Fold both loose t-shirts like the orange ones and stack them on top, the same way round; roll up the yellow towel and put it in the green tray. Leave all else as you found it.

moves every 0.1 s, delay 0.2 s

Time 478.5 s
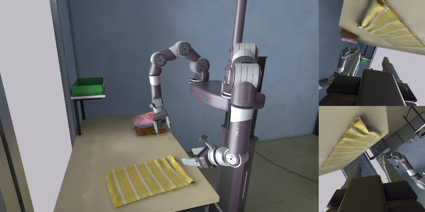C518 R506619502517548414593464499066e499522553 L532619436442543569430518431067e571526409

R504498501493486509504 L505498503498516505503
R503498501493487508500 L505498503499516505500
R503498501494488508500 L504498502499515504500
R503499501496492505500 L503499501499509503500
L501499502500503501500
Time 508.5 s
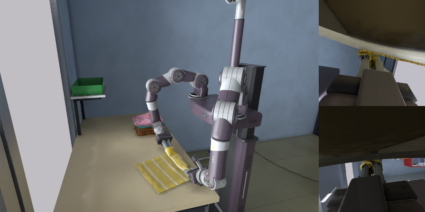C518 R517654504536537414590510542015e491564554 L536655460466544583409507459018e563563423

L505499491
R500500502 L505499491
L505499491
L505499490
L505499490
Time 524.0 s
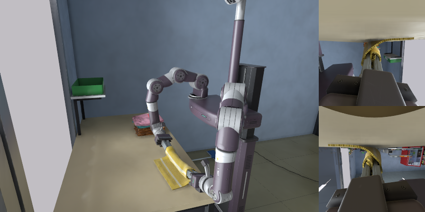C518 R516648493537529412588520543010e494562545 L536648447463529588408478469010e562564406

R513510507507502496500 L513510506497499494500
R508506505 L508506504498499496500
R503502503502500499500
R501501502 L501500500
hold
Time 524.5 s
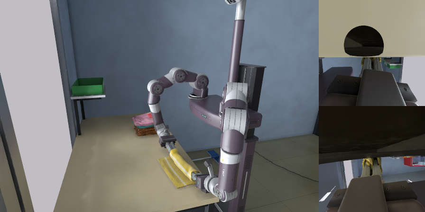C518 R522653495536535414590511542010e495564544 L542653450464535586407485467010e565564405

L501499500500500500510
L500498499499500500507
hold
hold
L501498501
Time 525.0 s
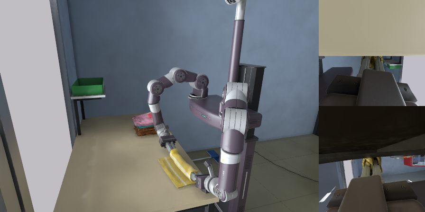C518 R522653495536535414590510542010e495564544 L542653449464536586407485468018e566564405

hold
L501498499
L503498495499501502500
L505498491
L506499490498501502500
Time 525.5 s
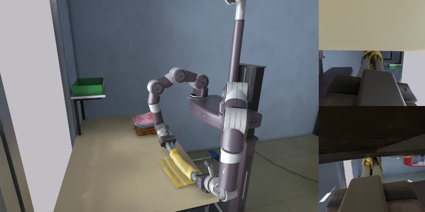C518 R522653495536535414590510542010e495564544 L542653449464536586407484468018e566564405

L506499489498501503500
L505498489498502503500
L505498489498502502500
L505499490498501502500
L505497491498501503500
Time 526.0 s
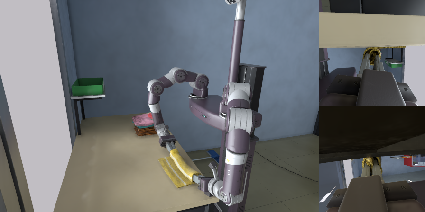C518 R522653495536535414590510542010e495564544 L545652442465537586407479471017e569564404

L503486496495503505500
L501477501492504506500
L499476506492504506500
L497480508495503506503
L497482509497503505500
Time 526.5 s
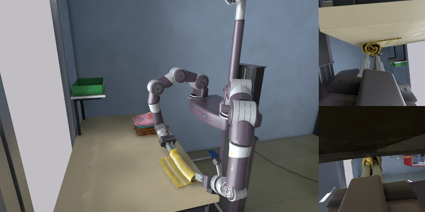C518 R522653495536535414590510542010e495564544 L546646440465542584408469477017e570556403

L498484508496505508503
L498490505490512522500
L499496503484519536504
L500498501482522543500
L501499501482523544504
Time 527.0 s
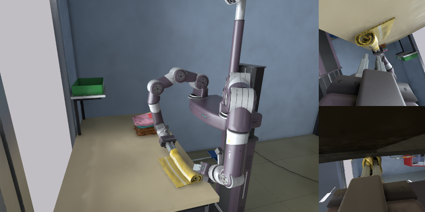C518 R522653496536535414590510542010e495564544 L545639443466544583418443496027e569546405

L501499501481523544500
L501499501481523544504
L500499501481524544500
L500499501481523544503
L501499501481523544500
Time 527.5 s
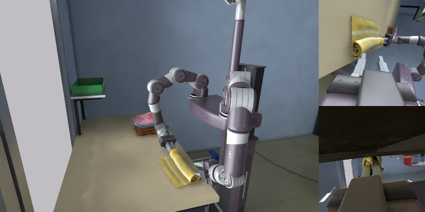C518 R522653496536535414590510542010e495564544 L545639443466543583494411544035e569546406

L501499501480523545504
L501499502480523545500
L500499501481523544504
L500499501481523544500
L501499501481523544503
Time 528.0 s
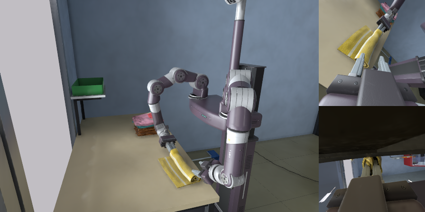C518 R522653496536535414590510542010e495564544 L545639443465544583576461552046e569546408

L501500501481523544500
L501500501481523544504
L500499501481523544500
L500498501481522544504
L501499501481523545500
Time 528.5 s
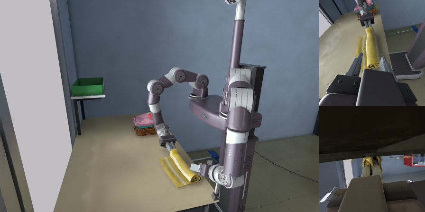C518 R522653495536535414590510542010e495564544 L545639443466544583584554506053e570547409

L501499501481523545504
L500499501481523544500
L500499501481523544503
L501499501481523544500
L501499501481522544504
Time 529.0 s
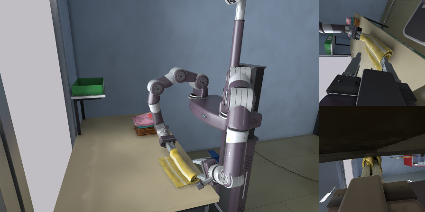C518 R522653495536535414590510542010e495564544 L544639443466544583518590460064e570547410

L501499501481523544500
L500499501481523544504
L500499502481523544500
L500499501482522542500
L501499501489514526500
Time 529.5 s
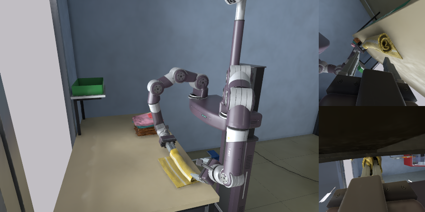C518 R522653495536535414590510542010e495564544 L544639443466544583426542447072e571547413

hold
L501499501500500501500
hold
hold
L498505507499501502504
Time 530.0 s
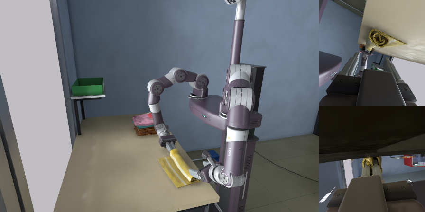C518 R522653495536535414590510542010e495564544 L545639443465544583413518454072e571548413

L495511511498502504508
L494513513498503504500
L494513512498502504500
L496514509498501504500
L499514506498501503500
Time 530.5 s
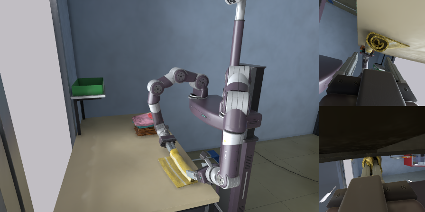C518 R522653496536535414590510542010e495564544 L542643447466544583411513457080e569551414

L499514504499501502500
L499515504499501502500
Re501500500 L499515504e499515504
L500513504499501501497
L500508503499500501500
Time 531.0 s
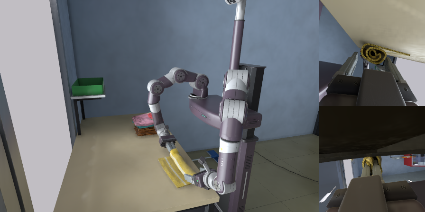C518 R522653495536535414590510542010e495564544 L541653449466543583409507459080e567561415

hold
L501500501499500500497
hold
L501499501500500499497
hold
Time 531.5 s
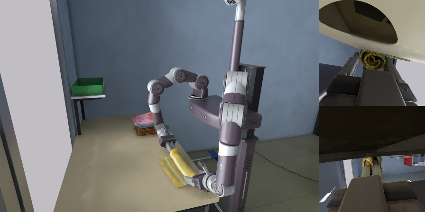C518 R522653495536535414590510542010e495564544 L541655450466544583409506459074e567563415

L501499501500500500497
hold
L500499501500500500497
hold
L500499501500500500497
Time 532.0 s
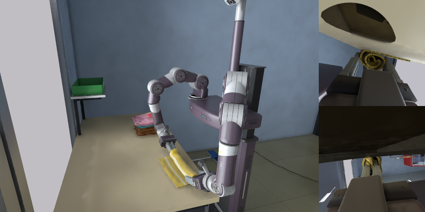C518 R522653495536535414590510542010e495564544 L541655450466544583409507459065e567563415

hold
L501499501500500500497
hold
L501499502500500500497
hold
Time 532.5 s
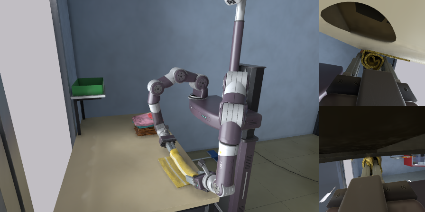C518 R522653495536535414590510542010e495564544 L541655450466544583409507459059e567563415

L500499501499500500497
hold
L501499501500500500497
L501499501
L500499501500500501497
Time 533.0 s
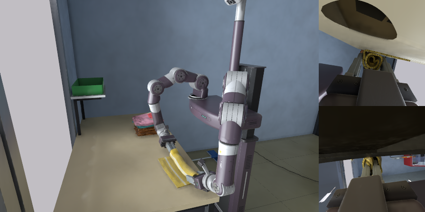C518 R522653496536535414590510542010e495564544 L541655450466544583409507459050e567562415

hold
L501499501500500500497
hold
L500499501500500500497
hold
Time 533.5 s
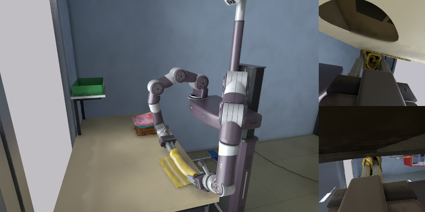C518 R522653496536535414590510542010e495564544 L541655450466544583409507459044e567563415

L500499501500500500497
hold
L501500501500500500497
hold
L501499501499500500497
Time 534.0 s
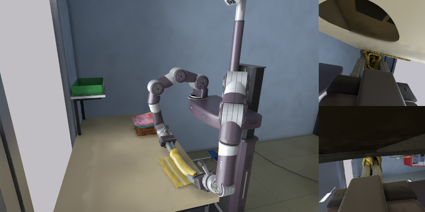C518 R522653496536535414590510542010e495564544 L541655450466544583409507459036e567563415

hold
L500499501500500500497
hold
L501499501500500500497
L501499501
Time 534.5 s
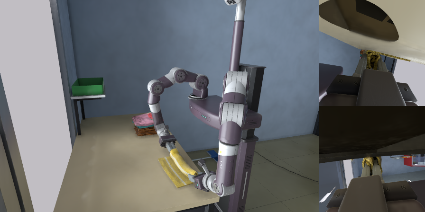C518 R522653496536535414590510542010e495564544 L541655450466544583409507459030e567563415

L500499501500500500497
hold
L501499501500500500497
hold
L501499501500500500497
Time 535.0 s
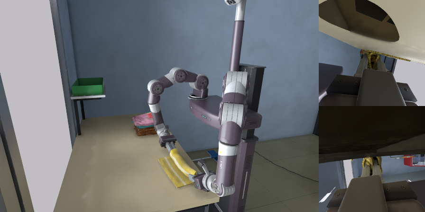C518 R522653495536535414590510542010e495564544 L541655450466544583409507459024e567563415

hold
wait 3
R500500502500500500510 L500499501
R500499502500500500507
hold
R500498501
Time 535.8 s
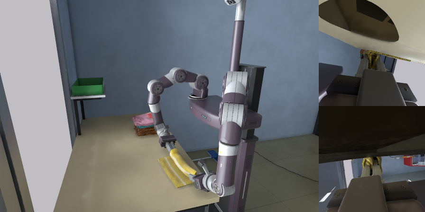C518 R522653496536535414590510542019e495564544 L541655450466544583409507459023e567563415

hold
R500499502
R499499506501500500500 L501499500
R497499509 L502499498
R496499511 L502499498
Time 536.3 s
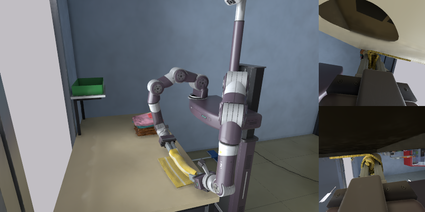C518 R522652497536536414590510542017e495563545 L541655450466543583409507459023e567563415

R495499511 L502499497
R496499512 L502499497
R496499512501500501500 L502499496
R496499511 L502499497
R496499510 L502499498
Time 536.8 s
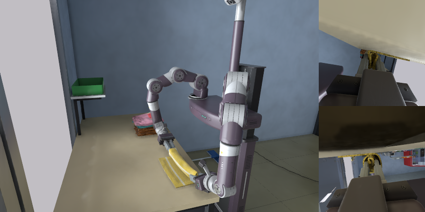C518 R519652501536536414590510542017e493563550 L542655449466543583409507459023e568563415

R498499506
L501499500
hold
hold
R501489502501499502500
R501479503502499505500
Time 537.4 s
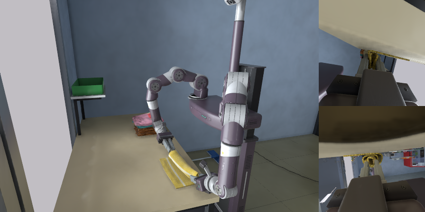C518 R518652504536537414590510542017e492562554 L542655447466544583409507459023e569563414

R503477499501498507500
R505478495499496508503
R505479493498495508500
R504480493497494511504
R503487496491488524500
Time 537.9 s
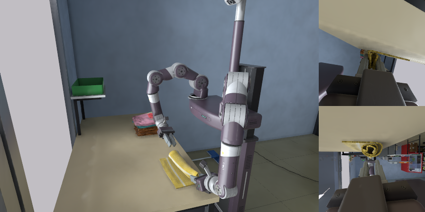C518 R519642503535542416587519546020e494550552 L542655447466544583409507459023e568563414

R501495499484481537505
R500499501480477543500
R500500502480476544504
R501500502480476544500
R501499501480476544505
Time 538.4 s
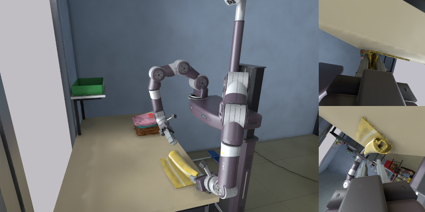C518 R520638502534544417543571555034e497544549 L542655447466544583409507459023e568563414

R501499501480477544500
R501499501480477544504
R501500501481476544500
R500500501481476545505
R500499501480477545500
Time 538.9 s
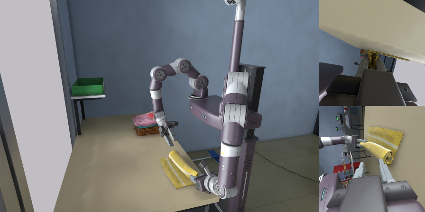C518 R520638502535544417444581519042e500544550 L542655447466544583409507459023e568563414

R501499501480477544505
R501499501481477544500
R501500501481476544504
R500500501480476544500
R500499501480477544505
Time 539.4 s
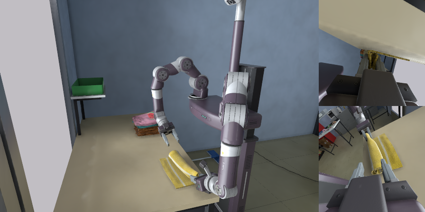C518 R520638501535544417407508465056e504544551 L542655447466544583409507459023e568563414

R501499502480477544500
R501499501480477545504
R501499501480477544500
R501499501480476544505
R500499501480476545500
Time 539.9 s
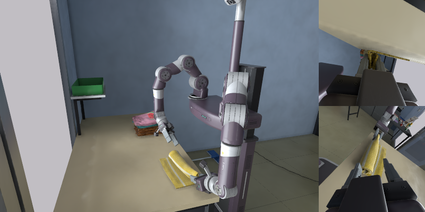C518 R520638501535544417449434444066e507544552 L542655447466544583409507459023e568563414

R500500501480477545504
R501500501480477544500
R501499501480477544505
R501499502480477544500
R500499502480477544505
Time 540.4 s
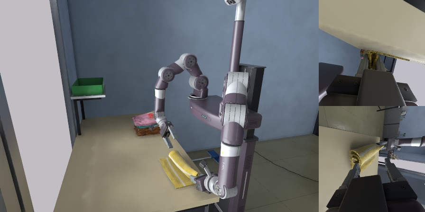C518 R520638501535544417540413471080e512545553 L542655447466544583409507459023e568563414

R500499501480477544500e504500501
R501501500482478542500
R503506496488484529500
R505511492494492514500
R506514490496496507500
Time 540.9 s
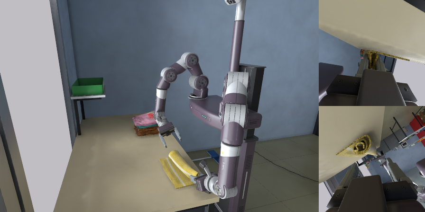C518 R520639501535544417593473525085e516547554 L542655447466544583409507459023e568563414

R506515491497497506500
R505515493498498505500
R503514496498499504500
R502514498498499503500
R502515498499499503500
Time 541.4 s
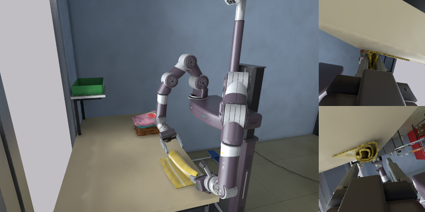C518 R522646496535544417594484531085e517553550 L542655447466544583409507459023e568563414

R502515498499499504500
R502514498499499504500
R501508499
hold
R501499501500500500500
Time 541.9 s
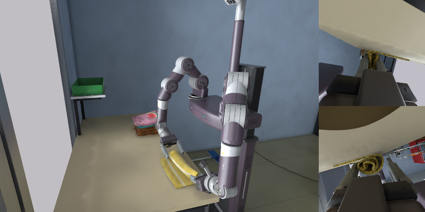C518 R523654494535544417594491534085e516561548 L542655447466544583409507459023e568563414

R501499502
hold
R500500501500500500497
hold
R500499500500500500497
hold
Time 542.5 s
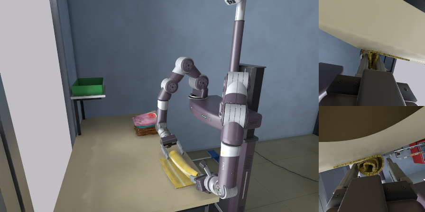C518 R523655494535544417594491534081e516562548 L542655447466544583409507459023e568563414

R500499501500500500497
hold
R500499501500500500497
hold
R500499501499500500497
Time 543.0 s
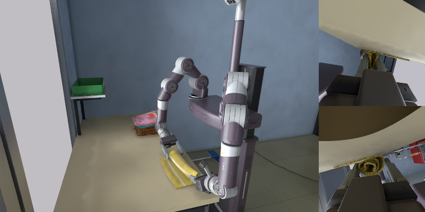C518 R523655494535544417594491534075e516562548 L542655447466544583409507459023e568563414

hold
R501500501500500500497
hold
R501499501500500500497
hold
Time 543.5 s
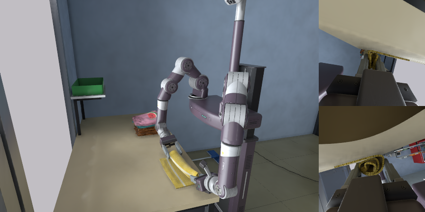C518 R522655494535544417594491534066e516562548 L542655447466544583409507459023e568563414

R500499501500500500497
hold
R501500501500500500497
hold
R501499501500500501497
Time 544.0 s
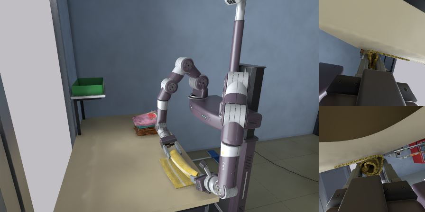C518 R522655494535544417594490534060e516562548 L542655447466544583409507459023e568563414

hold
R500499501500500500497
hold
R500499501499500500497
hold
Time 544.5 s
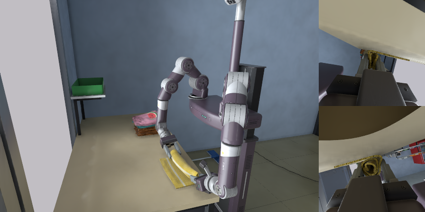C518 R523655494534544417594491534051e516562548 L542655447466544583409507459023e568563414

R501500501500500500497
hold
R501499501500500500497
hold
R501499501500500500497
